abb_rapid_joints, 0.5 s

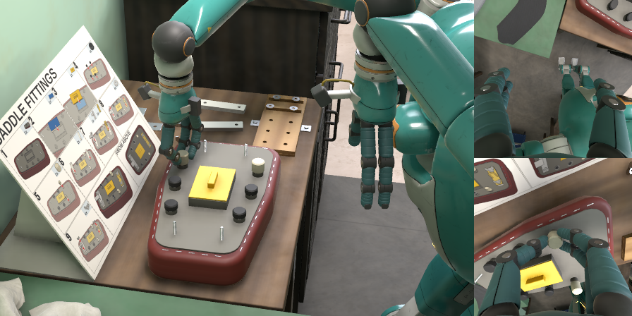R joints 116 43 -93 76 -72 81 -4, 561 -89 91, -3 -2 -100, -53 -85 3, 12, tips 0 -14 143, 12 14 145, -12 16 145. L joints 121 93 -58 128 -50 106 -19, 301 250 291, 0 0 -100, 0 -100 0, 126, tips 0 75 145, 12 -74 147, -12 -74 147. Torso joints 440. Base. Camera 543 1144 912, -6 -83 -56, -100 6 1
T_ROB_R: MoveAbsJ [116.2,43.5,-93.2,75.8,-72.4,81.0,-4.1], vmax, fine, tool0;
T_ROB_R: g_MoveTo 12.3;
T_ROB_R: Set_thumb [0.0,-14.4,143.2];
T_ROB_R: Set_index [11.5,14.2,145.4];
T_ROB_R: Set_middle [-11.5,15.8,145.3];
T_ROB_L: MoveAbsJ [120.7,93.4,-58.2,128.4,-49.8,105.6,-19.4], vmax, fine, tool0;
T_ROB_L: g_MoveTo 126.1;
T_ROB_L: Set_thumb [0.0,75.1,145.4];
T_ROB_L: Set_index [11.5,-74.1,146.5];
T_ROB_L: Set_middle [-11.5,-74.1,146.5];
Set_torso [440.3];
Set_base [0.0,0.0,0.0];

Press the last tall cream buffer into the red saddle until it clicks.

T_ROB_R: MoveAbsJ [117.5,45.2,-92.4,77.0,-71.7,82.6,-4.4], vmax, fine, tool0;
T_ROB_R: g_MoveTo 20.4;
T_ROB_R: Set_thumb [0.0,-19.5,143.5];
T_ROB_R: Set_index [11.5,18.5,145.8];
T_ROB_R: Set_middle [-11.5,20.5,145.6];
T_ROB_L: MoveAbsJ [120.7,93.4,-58.3,128.5,-49.8,105.5,-19.3], vmax, fine, tool0;
Set_base [-0.2,0.0,0.0];
